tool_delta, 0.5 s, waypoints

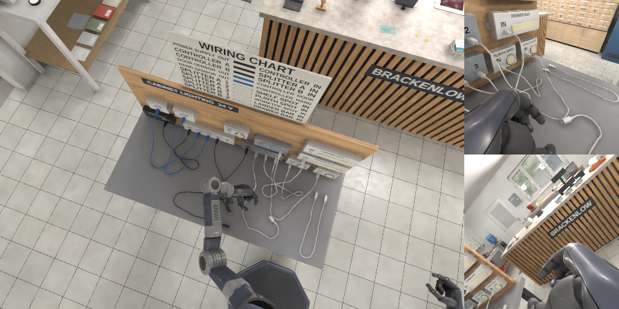R 800 1223 -127, -76 14 64, 64 0 77, 18, tips 15 23 124, 15 70 125, 6 43 74, -10 40 66, -22 39 60. L 89 1292 182, 35 77 -54, -84 0 -54, 19, tips 15 -23 124, 15 -71 125, 7 -43 74, -10 -40 66, -22 -39 59. Base. Camera 1402, 0 95 31, 100 0 0

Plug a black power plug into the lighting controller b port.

R501499501500500500499t500499500i500500500m500500500r500500499l500500500 L418592500500500500501t500500500i500500500m500500500r500500500l500500499 B500500500
